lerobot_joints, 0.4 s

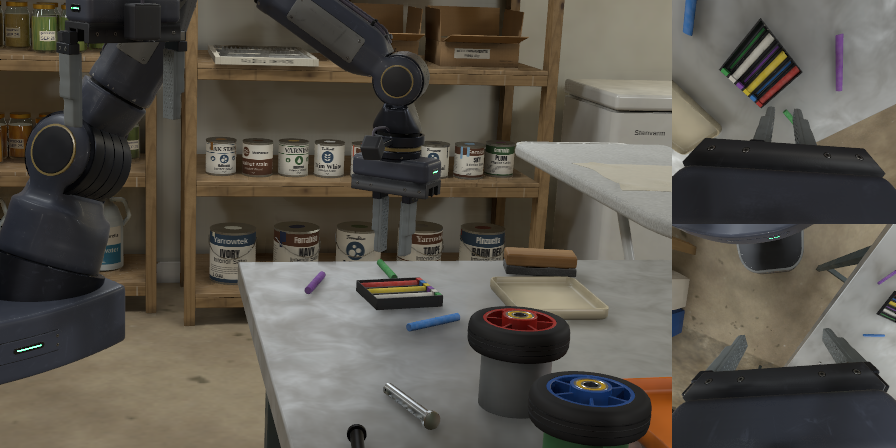R joints -69 35 -31 71 2 92 40, 370 75 265, 0 0 -100, 0 100 0, 110. L joints 23 17 -19 94 -12 58 71, 367 501 57, 0 0 -100, -96 -28 0, 26. Torso joints 456. Camera 1371 -571 430, -70 67 -23, 69 73 4
{"right_j1.pos": -68.8, "right_j2.pos": 34.9, "right_j3.pos": -31.3, "right_j4.pos": 70.7, "right_j5.pos": 2.1, "right_j6.pos": 91.9, "right_j7.pos": 40.1, "right_grip.pos": 100, "left_j1.pos": 22.6, "left_j2.pos": 16.7, "left_j3.pos": -19.1, "left_j4.pos": 93.9, "left_j5.pos": -11.6, "left_j6.pos": 57.5, "left_j7.pos": 71.4, "left_grip.pos": 24, "t1.pos": 455.5}

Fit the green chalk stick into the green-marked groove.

{"right_j1.pos": -68.8, "right_j2.pos": 34.9, "right_j3.pos": -31.3, "right_j4.pos": 70.7, "right_j5.pos": 2.1, "right_j6.pos": 91.9, "right_j7.pos": 40.1, "right_grip.pos": 100, "left_j1.pos": 23.3, "left_j2.pos": 16.1, "left_j3.pos": -22.9, "left_j4.pos": 94.3, "left_j5.pos": -9.4, "left_j6.pos": 56.9, "left_j7.pos": 83.4, "left_grip.pos": 24, "t1.pos": 455.5}
